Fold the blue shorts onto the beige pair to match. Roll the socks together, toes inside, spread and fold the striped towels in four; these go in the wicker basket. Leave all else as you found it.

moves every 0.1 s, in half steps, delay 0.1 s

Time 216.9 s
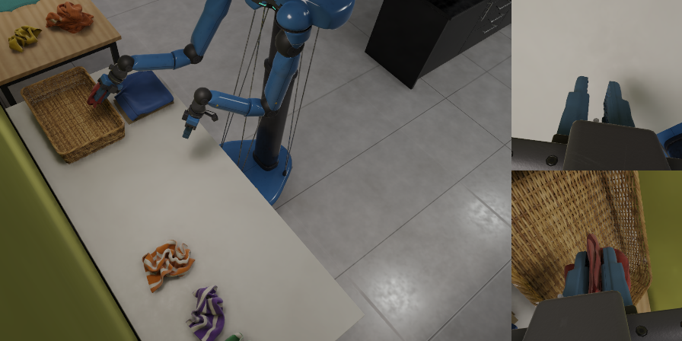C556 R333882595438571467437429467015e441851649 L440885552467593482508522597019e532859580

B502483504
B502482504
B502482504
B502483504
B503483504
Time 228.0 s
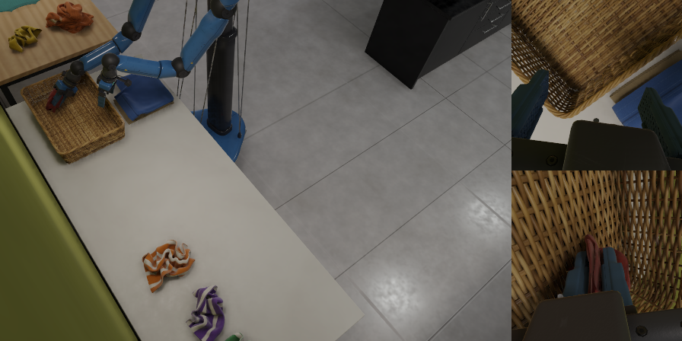C556 R267926619444570456445428457015e360860692 L340887600472596494520512597094e429856630

R504516501 L480492500
hold
L500498500500500500500
hold
R500500502
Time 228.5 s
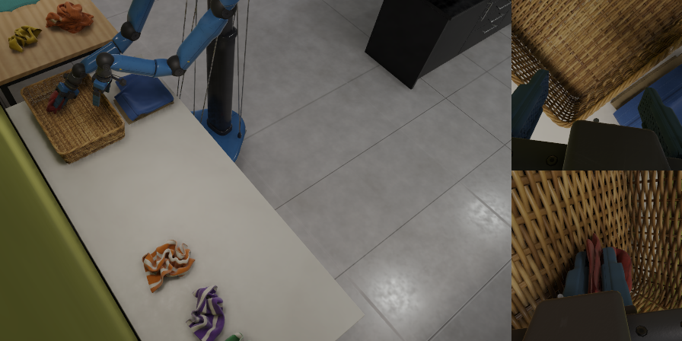C556 R268929620444570456445428457015e360859691 L336885600472596496523511597094e424853629

hold
R500500500500500500532
hold
hold
hold
hold
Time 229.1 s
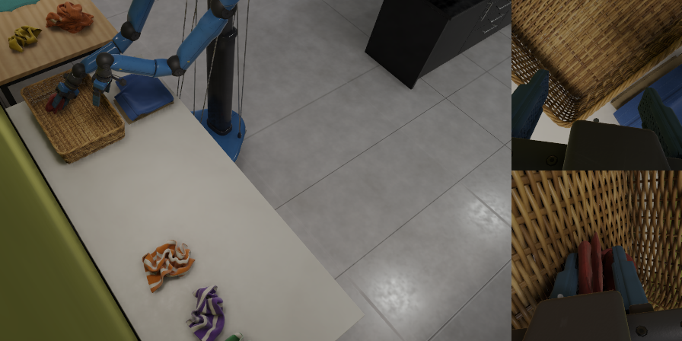C556 R268929620444570456445428457039e360859691 L336885600472596496523511597094e424853628

hold
hold
R505498495
R510496488
R515496485
R521496482
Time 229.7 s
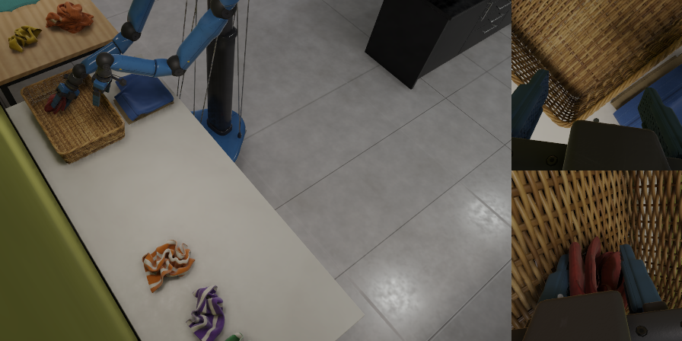C556 R269929618444570456445428457047e360859691 L336885600473596496523511597094e424853628

R524496479
R524494477
R526492475
R528492474
R530484474
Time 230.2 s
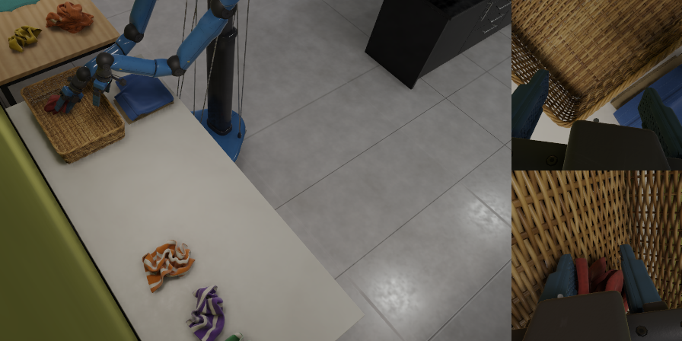C556 R276927612444570456445428457047e364860689 L336885600473596496523511597094e424853628

R528478476
R520486486
R507494495
hold
hold
